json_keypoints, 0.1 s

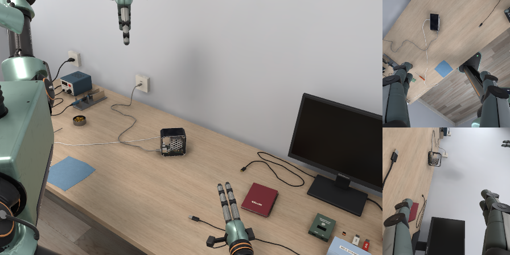R 597 43 174, 5 100 -2, -19 3 98, 126, tips 0 -75 146, 12 74 147, -12 74 147. L 336 464 566, 0 0 -100, 0 -100 0, 126, tips 0 75 145, 12 -74 147, -12 -74 147. Camera 318 -655 915, 19 82 -54, 98 -19 5
{"right": {"points": [591.0, -76.4, 176.2, 610.4, 41.6, 102.5, 582.7, 45.3, 245.9], "thumb": [0.0, -74.9, 145.6], "index": [11.5, 73.7, 146.7], "middle": [-11.5, 73.7, 146.7]}, "left": {"points": [336.7, 464.0, 686.1, 336.4, 390.7, 566.3, 336.4, 536.8, 566.0], "thumb": [0.0, 75.2, 145.4], "index": [11.5, -74.1, 146.5], "middle": [-11.5, -74.1, 146.5]}}

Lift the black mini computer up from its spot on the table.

{"right": {"points": [580.3, -89.7, 159.5, 608.6, 27.1, 86.7, 577.9, 32.0, 229.5], "index": [11.5, 73.6, 146.8], "middle": [-11.5, 73.6, 146.8]}, "left": {"points": [336.6, 463.8, 686.2, 336.5, 390.6, 566.3, 336.5, 536.7, 566.1]}}
